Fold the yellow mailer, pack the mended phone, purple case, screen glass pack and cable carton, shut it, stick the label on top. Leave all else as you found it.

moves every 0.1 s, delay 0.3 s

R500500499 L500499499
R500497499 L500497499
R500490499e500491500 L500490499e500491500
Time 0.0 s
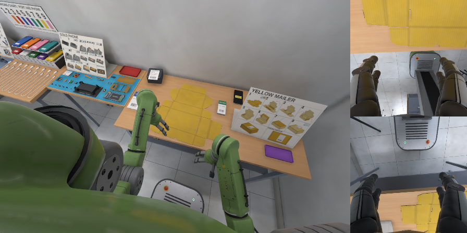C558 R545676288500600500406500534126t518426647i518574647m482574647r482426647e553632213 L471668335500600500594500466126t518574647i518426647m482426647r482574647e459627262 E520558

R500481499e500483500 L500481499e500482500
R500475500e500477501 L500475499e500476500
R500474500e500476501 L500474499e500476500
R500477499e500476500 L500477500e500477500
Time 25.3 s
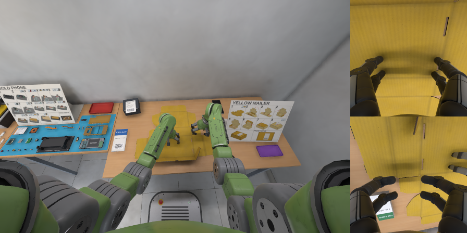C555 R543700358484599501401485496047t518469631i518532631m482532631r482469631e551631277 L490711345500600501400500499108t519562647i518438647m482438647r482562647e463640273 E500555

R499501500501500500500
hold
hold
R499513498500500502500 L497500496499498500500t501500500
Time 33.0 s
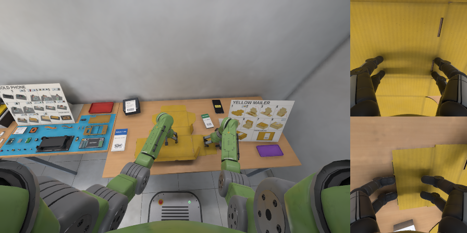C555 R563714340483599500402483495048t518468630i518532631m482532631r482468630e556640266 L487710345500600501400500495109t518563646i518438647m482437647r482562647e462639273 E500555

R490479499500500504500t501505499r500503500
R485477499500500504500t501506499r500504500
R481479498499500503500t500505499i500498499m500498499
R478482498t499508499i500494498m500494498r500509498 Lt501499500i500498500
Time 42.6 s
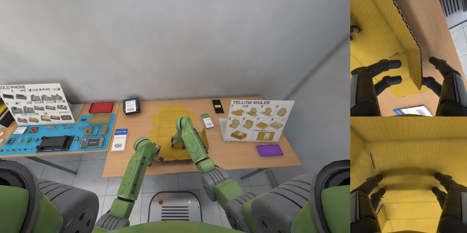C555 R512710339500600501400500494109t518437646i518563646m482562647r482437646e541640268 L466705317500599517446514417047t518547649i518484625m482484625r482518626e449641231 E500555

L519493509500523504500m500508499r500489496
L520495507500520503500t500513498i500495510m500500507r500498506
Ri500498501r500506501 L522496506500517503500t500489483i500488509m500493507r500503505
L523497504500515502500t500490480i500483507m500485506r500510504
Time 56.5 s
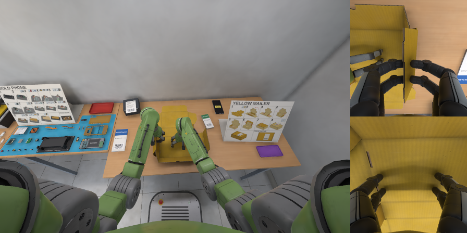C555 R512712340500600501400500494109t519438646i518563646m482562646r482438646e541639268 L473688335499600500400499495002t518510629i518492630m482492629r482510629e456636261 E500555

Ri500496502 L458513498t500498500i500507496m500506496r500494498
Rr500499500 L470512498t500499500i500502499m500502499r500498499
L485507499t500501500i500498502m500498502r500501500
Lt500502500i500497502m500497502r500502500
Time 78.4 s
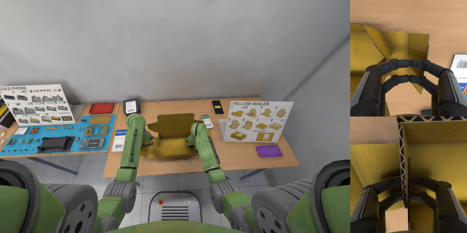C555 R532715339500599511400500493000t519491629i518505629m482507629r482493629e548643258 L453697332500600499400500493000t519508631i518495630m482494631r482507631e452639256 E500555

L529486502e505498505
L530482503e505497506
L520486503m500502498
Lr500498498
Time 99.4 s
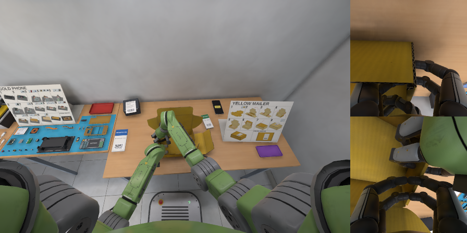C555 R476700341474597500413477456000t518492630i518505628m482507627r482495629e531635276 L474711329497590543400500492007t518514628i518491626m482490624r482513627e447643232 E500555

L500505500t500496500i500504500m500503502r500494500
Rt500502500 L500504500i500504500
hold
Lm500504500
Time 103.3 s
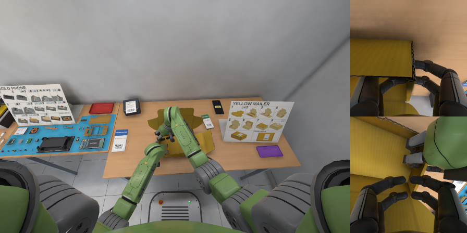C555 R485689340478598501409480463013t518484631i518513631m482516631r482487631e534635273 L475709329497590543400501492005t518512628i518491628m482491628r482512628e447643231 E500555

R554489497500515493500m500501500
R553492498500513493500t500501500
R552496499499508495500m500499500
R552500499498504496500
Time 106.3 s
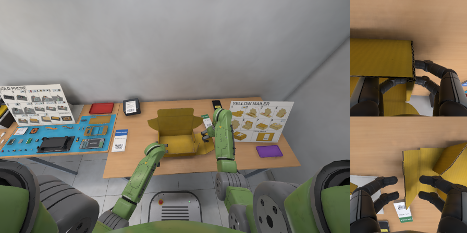C555 R559698340500600500400500493040t518472631i518528631m482528631r482472631e552638264 L474709329497590543400500492005t518512629i518491628m482491628r482512628e447643231 E500555

R497498499t500502500i500495500m500495500r500505500
R497498499t500502500i500495500m500495500r500505500
R497499499t500503500i500495500m500495500r500505500
R497499499t500504500i500495500m500495500r500505500
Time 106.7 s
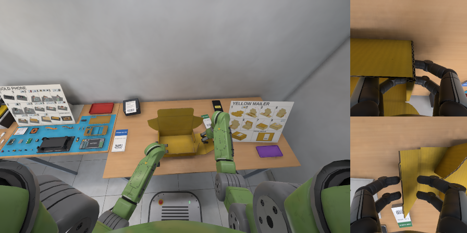C555 R558702340500600500400500493030t518477631i518523631m482523631r482477631e552639264 L474709329497590543400500492005t518512629i518491628m482491628r482512628e447643231 E500555

R497499499t500504500i500495500m500495500r500505500
R496499499t500504500i500495500m500495500r500505500
R496499499t500504500i500495500m500495500r500505500
R496499500t500504500i500495500m500495500r500499500
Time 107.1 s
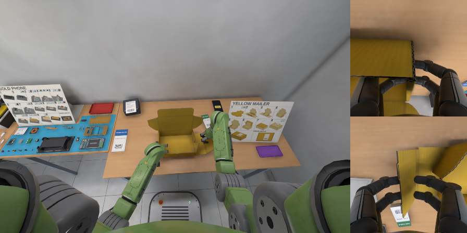C555 R557701340500600500400500493021t518480631i518517631m482517631r482483631e552639263 L474709329497590543400500492005t518512629i518491628m482491628r482512628e447643231 E500555

R497498500t500504500i500495500m500495500r500499500
R497498499t500504500i500495500m500495500
R494497499t500502500i500495500m500495500
R483486498t500500499i500499499m500499499r500501499
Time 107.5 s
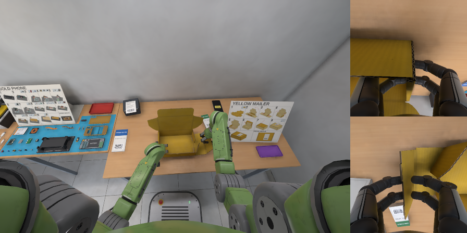C555 R556701340500600500400500493011t518485631i518512631m482511631r482487631e551639263 L474709329497590543400500492005t518512629i518491628m482491628r482512628e447643231 E500555

R472475498t500502498i500497498m500497498r500505498
R466472498t500505496i500494495m500494495r500509495
R466476497t500507496i500492495m500492495r500510495
R465482497t500506497i500492496m500492496r500509496
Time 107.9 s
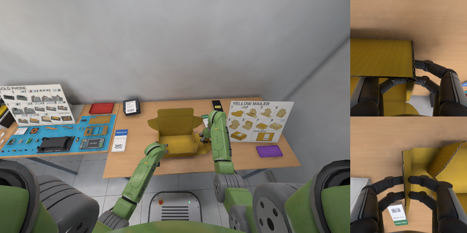C555 R552699340500600500400500493003t518487631i518506631m482506631r482485631e551639263 L474709329497590543400500492005t518512629i518491628m482491628r482512628e447643231 E500555

R467487498t500505498
R478493499t500503502i500501503m500501503r500502503
Rr500503502
Rt500504501r500504501
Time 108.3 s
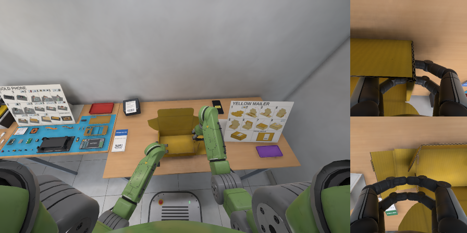C555 R538689339500600500400501493000t518491628i518503627m482503628r482491628e548637263 L474709329497590543400501492005t518512629i518491628m482491628r482512628e447643231 E500555

R501500499t500501499m500499499r500502499
R498500499t500503498i500496498m500496498r500504498
R484501498
R471501498r500504498
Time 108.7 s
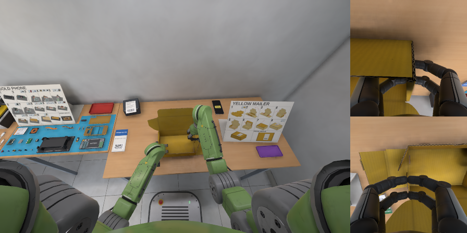C555 R533687339500600500400500493000t518492631i518505631m482505631r482492631e547636264 L475709329497590543400501492005t518512629i518491628m482491628r482512628e447643231 E500555

R471502498i500496498m500496498
R484503498
R513500500
R540497502t500502498i500497498m500497498r500503498e510496495 Le500501499
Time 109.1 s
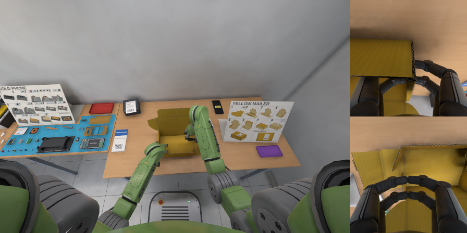C555 R527687338500600500400500493000t518492631i518505631m482505631r482492631e545636265 L474709329497590543400500492005t518512629i518491628m482491628r482512628e447643231 E500555

R552502503
R548509502
R531508500t500496500i500504500m500504500r500497499
R513503500t500487502i500516501m500516501r500487500
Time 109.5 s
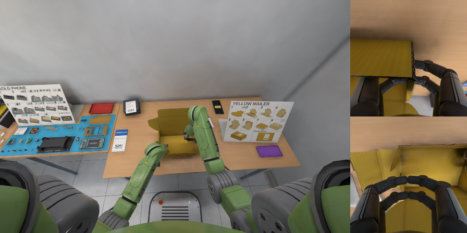C555 R530687339500600500400500493000t518492631i518505631m482504631r482492631e546636264 L475709329497590543400501492005t518512629i518491628m482491628r482512628e447643231 E500555

Rt500481500i500523501m500523500r500481500
R500500499t500484500i500520500m500520500r500483500
hold
R501500499i500504500m500504500r500496500
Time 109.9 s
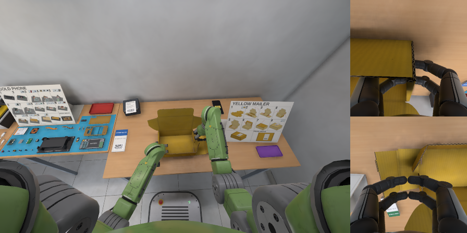C555 R543690339499600500400499493005t518488631i518509630m482509631r482489630e549637263 L474709329497590543400500492005t518512629i518491628m482491628r482512628e447643231 E500555

R501500500i500501500
R503498500t500497499i500504500m500504500r500496500
R512483500500500503500t500497500
R523468500500500506500
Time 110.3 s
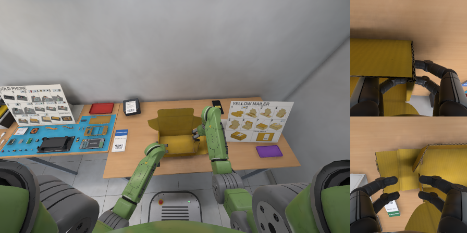C555 R544690339500600500400500493040t518472631i518528631m482528631r482472631e549637263 L474710329497590543400501492005t518512629i518491628m482491628r482512628e447643231 E500555

R530471500500500507500
R532484500499500507500
R533500499499500507500
R534508499499500507500
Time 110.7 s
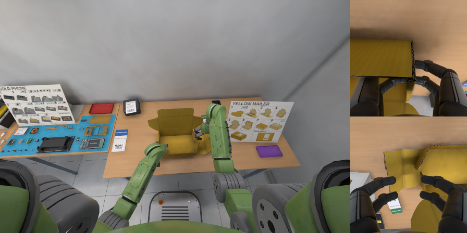C555 R549684340496600500400496493046t518469631i518531631m482531631r482469631e551635264 L475710329497590543400501492005t518512629i518491628m482491628r482512628e447643231 E500555

R534514497499500507500
R532512498500500507500
R520508498
R508502499
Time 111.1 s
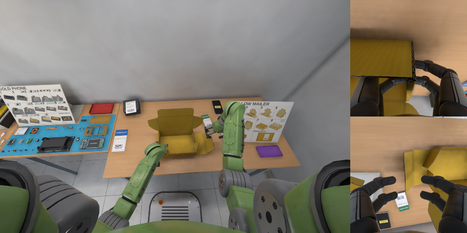C555 R562682339485599499401485493047t518469631i518532631m482532631r482469631e555633266 L474709329497590543400501492005t518512629i518491628m482491628r482512628e447643231 E500555

hold
hold
hold
hold
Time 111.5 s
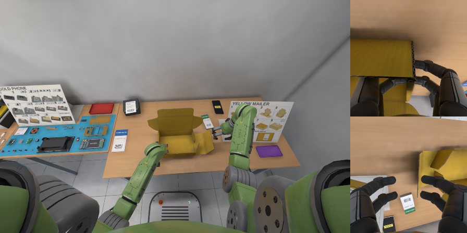C555 R570686339479598499403479493047t518469631i518532631m482532631r482469631e558633267 L474710329497590543400500492005t518512629i518491628m482491628r482512628e447643231 E500555

R515507499500500499500
R528516498500500498500
R525530496500500495500
R512542494500500492500 Li500505498m500510493r500491496
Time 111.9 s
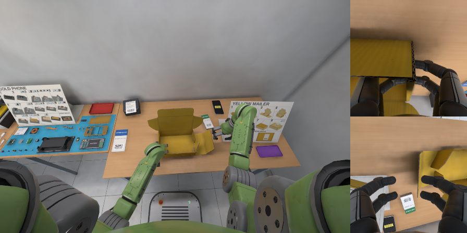C555 R570686339479598499402479493047t518469631i518532631m482532631r482469631e559633267 L474710329497590543400500492005t518512629i518491628m482491628r482512628e447643231 E500555

R503550491501501490500
R498550491502501490500
R490540493502500492500
R482528497501500495500
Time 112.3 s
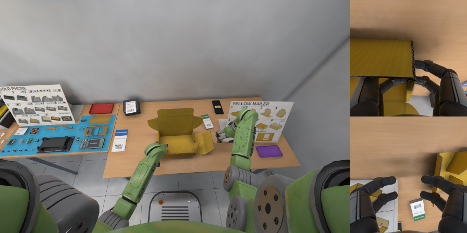C555 R579697338485599498401485493047t518469631i518532631m482532631r482469631e560636267 L474710329497590543400500492005t518512629i518491628m482491628r482512628e447643231 E500555

R475517500
R472509501
R477500500501500503500
R485493499500500506500
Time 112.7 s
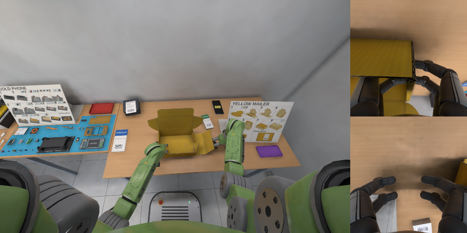C555 R576714336496600499400496494047t518469631i518532631m482532631r482469631e557640263 L474710329497590543400500492005t518512629i518491628m482491628r482512628e447643231 E500555

R489489500500500509500
R487488500499500511500
R483488500499500513500
R480488501499500513500i500504501
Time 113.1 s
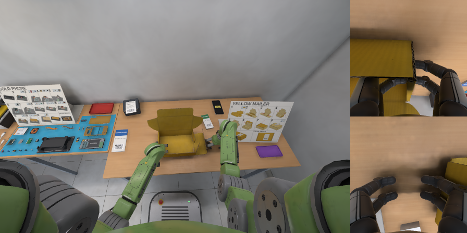C555 R568715336492600500400492494047t518469631i518531631m482532631r482469631e555641262 L474710329497590543400500492005t518512629i518491628m482491628r482512628e447643231 E500555

R484492500499500509500i500506501m500506501
Ri500506501
hold
Rm500503501
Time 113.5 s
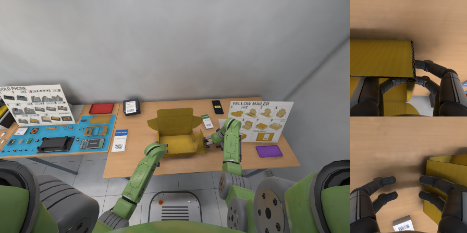C555 R561710336476597499403476494044t518469631i518529630m482529630r482468631e556640263 L474710329497590543400500492005t518513629i518491628m482491627r482513628e447643231 E500555

hold
R500498500
R504487502501499497500m500501500
R508473504501499494500
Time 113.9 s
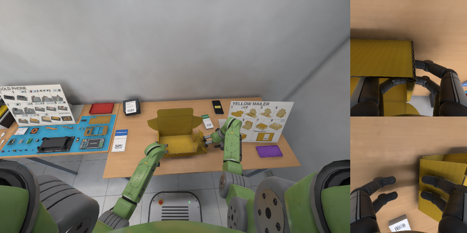C555 R560710336472596498404472494048t518468631i518533631m482533631r482468631e556640264 L474710329497590543400500492005t518513629i518491628m482491627r482513628e447643231 E500555

R508462506501499493500m500500499
R505459505500500492500t500502499i500497500m500497499r500503500
R497461505500500490500t500504500i500494500m500494500r500505500
R488466505500500489500i500494500m500494500
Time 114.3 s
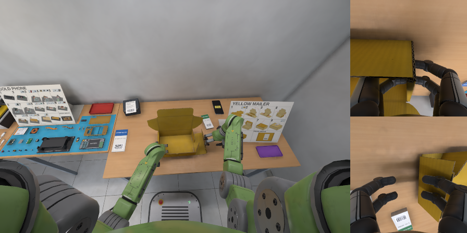C555 R562702338477597499403477493049t518469631i518534631m482534631r482468631e556639264 L474710329497590543400500492005t518513629i518491628m482491627r482513628e447643231 E500555

R480476505500500488500t500503500i500495500m500495500
R476486504501500488500t500503499i500497499m500498499r500503499 Lt500496499i500504499m500508495r500490496
R483494502501500492500t501501500i500498500m500499500r500501500
R494498500500500497500t500501499i500497499m500497499r500503499
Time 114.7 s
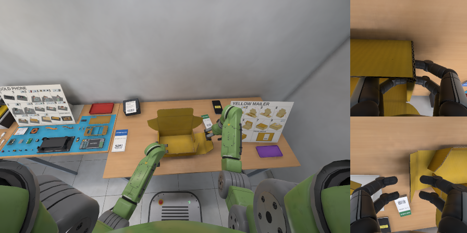C555 R560688340491600500401491493040t518472631i518529631m482528631r482473631e554636265 L474710329497590543400500492005t518513629i518491628m482491627r482513628e447643231 E500555

R500499500t500503499i500494498m500493498r500506498
Rt500499500i500501500m500500501r500499500
R501502499t500501501i500499501m500499501r500501501
R505513499t500503500i500496501m500496501r500503501
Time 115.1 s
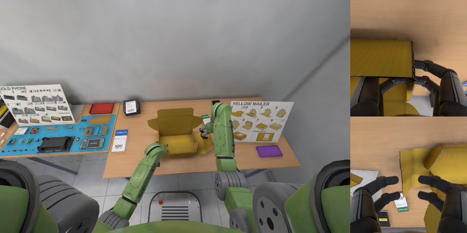C555 R555685341500600500400500493035t518474630i518525630m482526630r482475630e552635265 L475710329497590543400500492005t518512629i518491628m482491627r482512628e447643231 E500555

R508524499t500505500i500496500m500495500
R507527500t500505500i500495500m500495500r500505500
R503525500t500504500i500496500m500496500r500504500
R500524499
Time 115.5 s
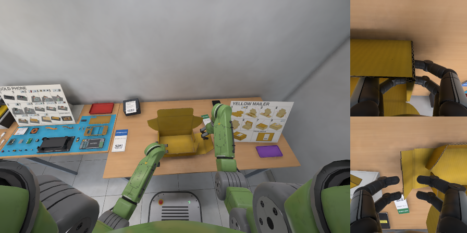C555 R556689341500600500400500493029t518477630i518522631m482522630r482478630e552636265 L474710329497590543400500492005t518512629i518491628m482491627r482512628e447643231 E500555

R498522499t500502500i500495500m500496500r500504500
R496513499t500503500i500495500m500495500r500504500
R495504499t500503500i500495500m500495500r500504500
R495500499t500504500i500495500m500495500r500504500
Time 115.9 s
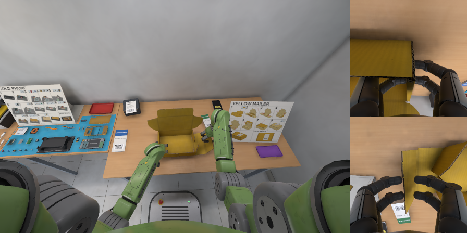C555 R557700341500600500400500493020t518481630i518518630m482517630r482483630e552638264 L474710329497590543400500492005t518512629i518491628m482491627r482512628e447643231 E500555

R495500499t500504500i500495500m500495500r500502500
R495500499t500504500i500495500m500495500r500499500
R495499499t500504500i500495500m500495500
R494499499t500499500i500495500m500495500
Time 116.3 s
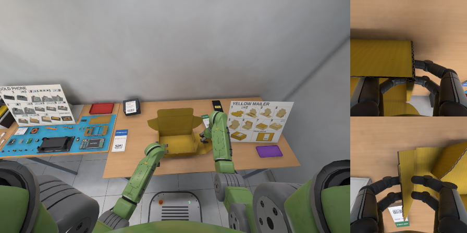C555 R555702341500600500400500493011t518485630i518512630m482512630r482487630e552639264 L474710329497590543400500492005t518512629i518491628m482491627r482512628e447643231 E500555

R494499499t500500499i500499499m500499499r500502499
Rt500503498i500495497m500495497r500507497
Rt500507496i500492494m500492494r500512494
Rt500508496i500491494m500491494r500511494
